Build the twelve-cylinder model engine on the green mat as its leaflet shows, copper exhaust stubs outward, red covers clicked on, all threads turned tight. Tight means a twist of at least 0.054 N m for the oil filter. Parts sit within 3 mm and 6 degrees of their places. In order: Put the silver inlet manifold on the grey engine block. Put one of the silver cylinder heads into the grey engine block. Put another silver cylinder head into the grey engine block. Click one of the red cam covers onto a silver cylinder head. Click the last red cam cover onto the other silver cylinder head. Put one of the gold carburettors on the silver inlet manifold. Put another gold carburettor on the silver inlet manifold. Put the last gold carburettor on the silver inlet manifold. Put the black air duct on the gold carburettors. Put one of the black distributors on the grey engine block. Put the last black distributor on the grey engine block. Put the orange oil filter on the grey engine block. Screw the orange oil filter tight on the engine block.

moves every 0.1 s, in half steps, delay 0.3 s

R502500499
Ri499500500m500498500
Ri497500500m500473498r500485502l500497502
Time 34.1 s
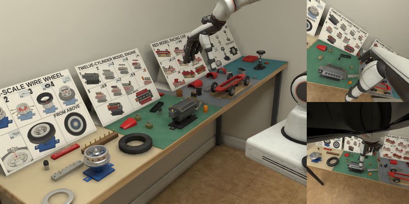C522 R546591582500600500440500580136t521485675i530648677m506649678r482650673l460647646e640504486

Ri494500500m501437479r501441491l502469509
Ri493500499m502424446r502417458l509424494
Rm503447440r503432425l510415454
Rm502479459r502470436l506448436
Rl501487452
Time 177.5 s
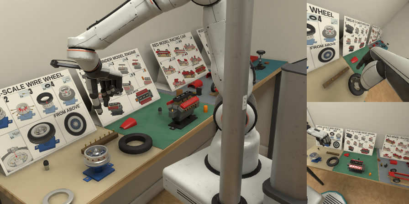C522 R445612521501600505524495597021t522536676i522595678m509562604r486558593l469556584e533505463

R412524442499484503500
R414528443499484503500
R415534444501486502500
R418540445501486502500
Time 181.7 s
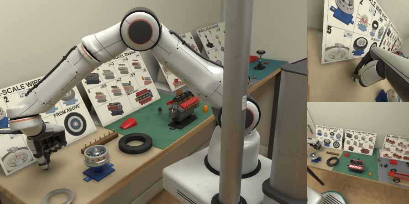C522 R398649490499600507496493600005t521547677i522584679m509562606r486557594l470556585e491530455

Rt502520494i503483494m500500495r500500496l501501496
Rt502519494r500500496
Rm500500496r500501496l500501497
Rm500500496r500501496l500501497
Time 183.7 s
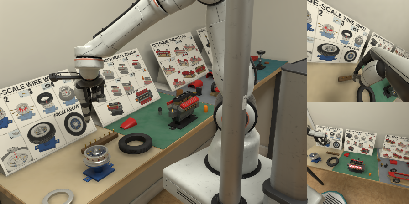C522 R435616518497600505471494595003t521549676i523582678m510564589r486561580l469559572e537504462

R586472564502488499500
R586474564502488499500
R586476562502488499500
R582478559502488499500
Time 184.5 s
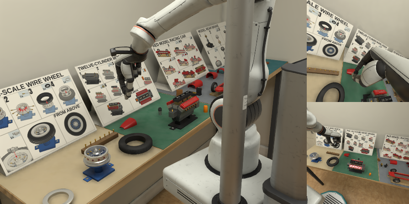C522 R471605545496600505453494588003t521549676i523582678m510564589r486561580l469559572e563503450

R566490547502490499500
R566492549502490499500
R570494552501490497500
R576496555501490497500t503519494
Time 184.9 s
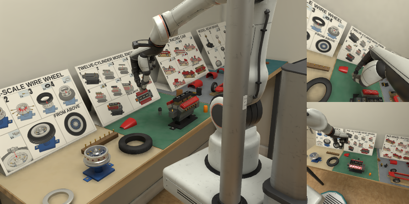C522 R485602556495600505446493584003t521549676i523582678m510564589r486561580l469559572e562504446

R580500558501490497500
R583504561502488499500
R586508562502486499500
R586514564502488499500
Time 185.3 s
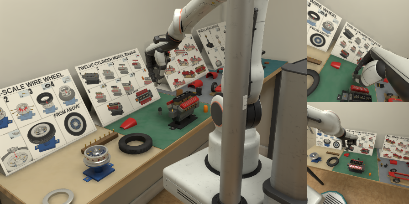C522 R501601568495600505440493579003t522549676i523582678m510564589r486561580l469559572e558503448

R584522563499488498500
R580534558499488498500
R573548554502488499500
R562564544502488499500
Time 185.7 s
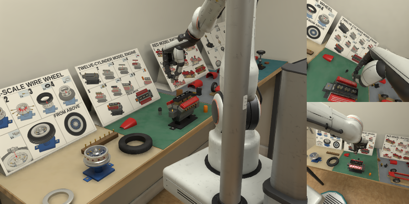C522 R519603582494600505432492573003t522549676i523582678m510564589r486561580l469559572e555503460

R545572532502488499500
R523566516502492499500
R508550503501496497500
R501526497
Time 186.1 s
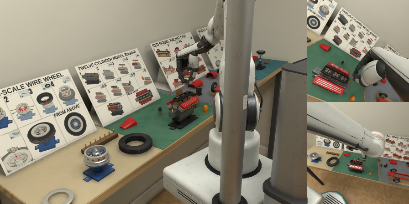C522 R534615593494600504425493566003t522549676i523582678m510564589r486561580l469559572e557505479

R499504498502500499500
hold
hold
hold
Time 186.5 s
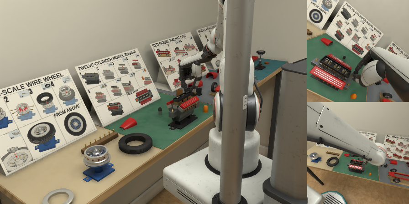C522 R536624594494600504423493563003t522549676i523582678m510564589r486561580l469559572e559508488

hold
R498500496
hold
R498498496
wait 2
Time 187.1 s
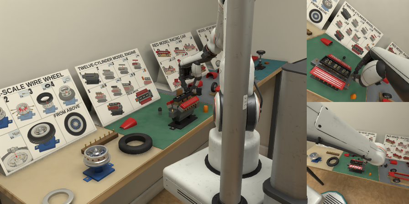C522 R536624594494600504423493563003t522549676i523582678m510564589r486561580l469559572e559508487

hold
R501502497
R501506497
R502508499
R502508499
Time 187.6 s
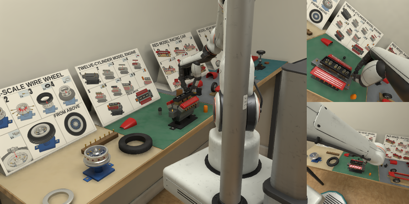C522 R536624594494600504423493563003t522549676i523582678m510564589r486561580l469559572e558508487

R502504499
R500502500
hold
R497498497
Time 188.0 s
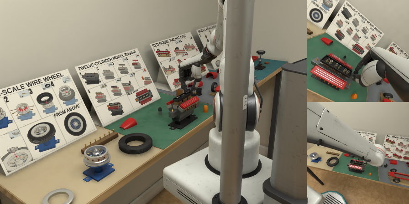C522 R536626594494600504423493563003t522549676i523582678m510564589r486561580l469559572e559508488

R498498496
R500498496
R501498497t504519494
R502500499
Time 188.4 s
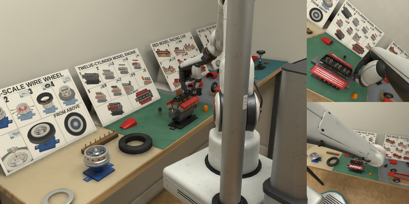C522 R536626594494600504423493563003t522549676i523582678m510564589r486561580l469559572e559508488

hold
R500502500
R499504498
R499508498
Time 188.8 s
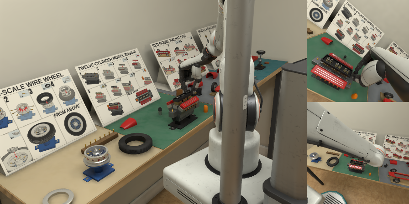C522 R536626594494600504423493563003t522549676i523582678m510564589r486561580l469559572e559508488

R499510498
R499510498
R499506498
R499498498
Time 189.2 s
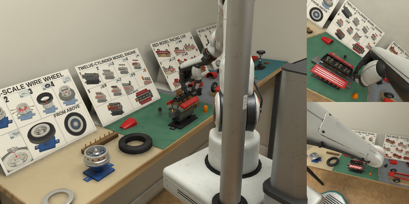C522 R536628594494600504423493563003t523549676i523582678m510564589r486561580l469559572e559508489

hold
hold
hold
hold
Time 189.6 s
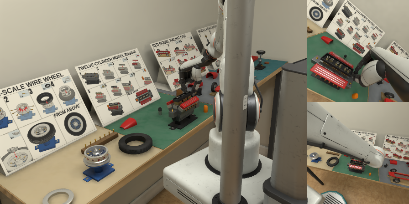C522 R536628594494600504423493563003t523549676i523582678m510564589r486561580l469559572e559509489

hold
R499500498t501513496i501488496
R499502498t500504499i500497499
R499500498t500499500i500501500
Rt500499500i500501500
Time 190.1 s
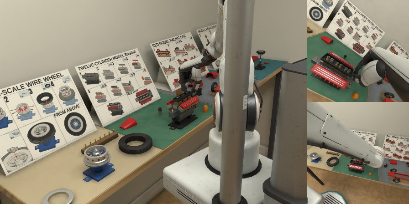C522 R536628594494600504423493563003t523549676i523582678m510564589r486561580l469559572e559509489

R499498498t500498500i500501500
R499492498t501498500i500502500
R499472498t500494500i499507500m500500503r500499502l500499502
R493452499t500489500i499513500m500498507l501498505
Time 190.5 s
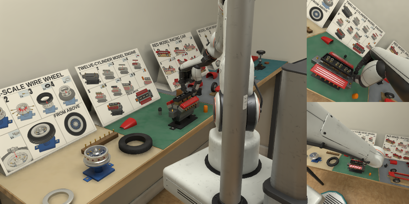C522 R536628594494600504423493563006t522547677i523584678m510564589r486561580l469559572e559509489

R466446502t499489500i499513500m500496508r500498509l500498504
R434454504500502500500m499500507r500498506l501498507
R411472508500504500500m499501506
R405496508m499502505r500500503l500500504
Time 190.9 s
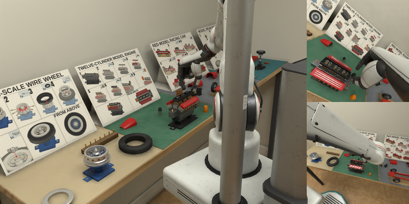C522 R535621594494600504423493563019t522538677i522594678m510562594r486559582l469557576e558507486

R405522508500502500500m500500503r500500503l501500503
R413542507501504502500m500500503r500500503
R432562505m500500503r500500503l501500502
R452574505503504501500r500500503
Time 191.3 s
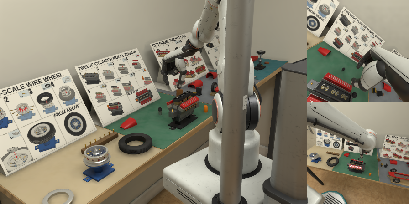C522 R518617596495600504424493565026t521534677i522600678m509562601r486558588l469556581e554507484

R474572501m500500502r500499502l500500501
R490558498
R501532497
R504510498
